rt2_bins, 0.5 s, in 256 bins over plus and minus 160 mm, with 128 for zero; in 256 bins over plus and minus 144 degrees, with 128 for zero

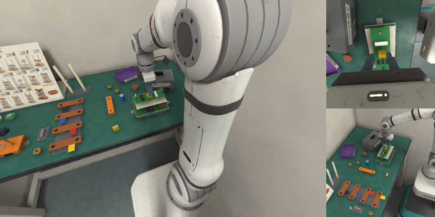R 471 27 123, 0 -1 -100, -100 1 0, 38. Camera -4 124 555, 60 -22 -77, -34 -94 0

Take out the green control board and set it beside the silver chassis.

0 126 129 123 128 128 128 166
